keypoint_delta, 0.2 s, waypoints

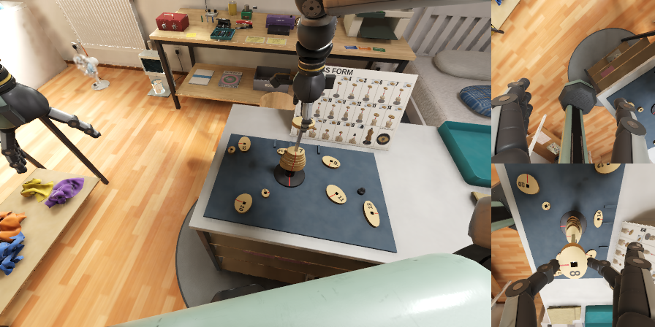R 166 397 467, 10 99 -2, 14 1 99, 40, tips 0 -30 145, 23 87 141, 0 28 146, -23 84 143. L -426 348 322, -1 100 1, 82 0 57, 126, tips 0 76 145, 23 -74 147, 0 -74 147, -23 -74 147. Base. Camera 680, 0 79 61, 100 0 0

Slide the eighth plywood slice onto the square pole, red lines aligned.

R500505500502499514498499485t500507499i500503499m500490498r500500500 L500500500 B500500500
